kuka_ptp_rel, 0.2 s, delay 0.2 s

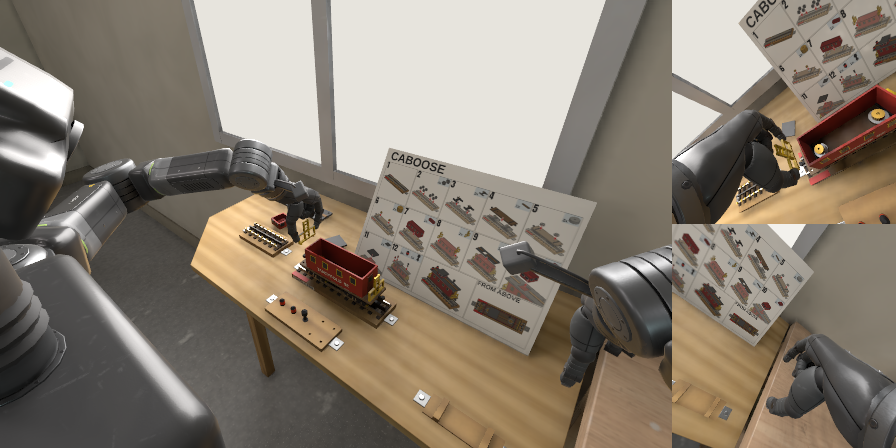R joints 117 77 -96 121 77 -75 46, 444 -326 198, 0 0 -100, 100 0 0, 41, tips 15 8 124, 15 85 125, 7 43 74, -10 40 66, -22 39 60. L joints 85 52 -72 117 57 -85 62, 494 196 133, 0 1 -100, -100 1 0, 31, tips 15 -15 124, 15 -77 125, 6 -45 65, -10 -42 57, -22 -41 52. Torso joints 264. Base. Camera 57 -278 586, 62 54 -56, 64 -77 -3

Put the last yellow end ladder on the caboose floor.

R: GRIP(41.3)
L: PTP_REL {A1 -0.85, A2 0.01, A3 -0.35, A4 -0.05, A5 -0.95, A6 0.65, A7 0.26}
L: GRIP(16.5)
